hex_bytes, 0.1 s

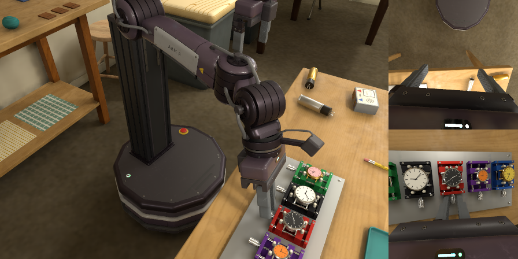R 140 512 351, 15 93 -34, -50 -23 -83, 17. L 140 369 720, 0 100 0, 63 0 78, 110. Camera 1344, 0 67 75, 100 0 0

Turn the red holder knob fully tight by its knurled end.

7F97F58017517FE7C7FFF800800800800800800000
